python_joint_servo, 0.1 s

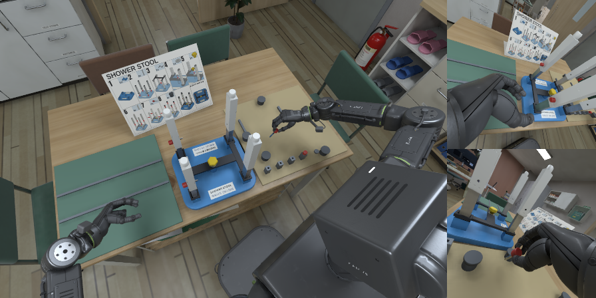R joints -3 87 -27 101 -16 34 90, 435 -338 872, 17 44 -88, 68 60 43, 10, tips 13 29 104, 20 53 105, 5 50 105, -8 34 48, -18 34 43. L joints 45 78 -48 99 130 -60 26, 462 275 997, -34 -83 -44, -91 17 39, 36, tips 13 -15 104, 19 -63 106, 5 -64 105, -8 -34 55, -18 -33 50. Torso joints 698. Base. Camera 182 183 1683, 35 -31 -88, -63 -77 2
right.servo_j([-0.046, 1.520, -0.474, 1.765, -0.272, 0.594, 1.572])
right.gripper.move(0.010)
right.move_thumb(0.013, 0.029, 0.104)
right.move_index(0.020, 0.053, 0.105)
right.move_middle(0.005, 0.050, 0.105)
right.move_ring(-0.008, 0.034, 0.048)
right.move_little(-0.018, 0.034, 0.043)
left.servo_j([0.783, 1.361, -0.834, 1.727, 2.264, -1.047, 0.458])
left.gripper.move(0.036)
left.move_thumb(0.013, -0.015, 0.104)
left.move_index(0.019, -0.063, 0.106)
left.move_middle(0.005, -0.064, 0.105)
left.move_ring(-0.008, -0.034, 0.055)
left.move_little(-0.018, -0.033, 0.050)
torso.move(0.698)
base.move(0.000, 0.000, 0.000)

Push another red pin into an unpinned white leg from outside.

right.servo_j([0.053, 1.343, -0.491, 1.639, -0.210, 0.692, 1.556])
right.gripper.move(0.000)
right.move_thumb(0.014, 0.041, 0.100)
right.move_index(0.019, 0.046, 0.103)
right.move_middle(0.005, 0.045, 0.103)
right.move_little(-0.017, 0.034, 0.043)
left.servo_j([0.780, 1.360, -0.836, 1.725, 2.265, -1.045, 0.454])
left.move_thumb(0.013, -0.014, 0.104)
left.move_little(-0.017, -0.033, 0.050)
torso.move(0.700)
